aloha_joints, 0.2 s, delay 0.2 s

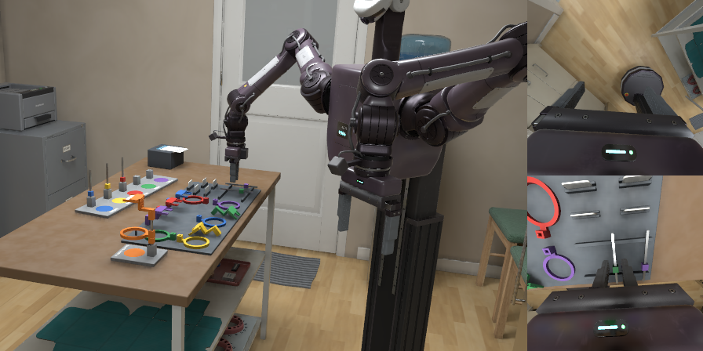R joints 42 124 -93 103 -41 15 -61, 124 -628 69, 0 0 -100, -70 -71 0, 22. L joints -17 128 17 111 -71 31 128, 423 374 272, 0 0 -100, 0 -100 0, 110. Torso joints 739. Base. Camera 1118 1087 661, -53 -80 -28, -84 53 5
[-0.304, 2.229, 0.292, 1.939, -1.244, 0.546, 2.231, 1.00, 0.739, 2.173, -1.629, 1.795, -0.718, 0.264, -1.060, 0.20, 0.739, 0.000, 0.000, 0.000]

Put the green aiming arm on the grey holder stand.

[-0.306, 2.230, 0.292, 1.938, -1.243, 0.546, 2.231, 1.00, 0.645, 2.011, -1.533, 1.615, -0.899, 0.409, -1.099, 0.20, 0.739, 0.000, 0.000, 0.000]
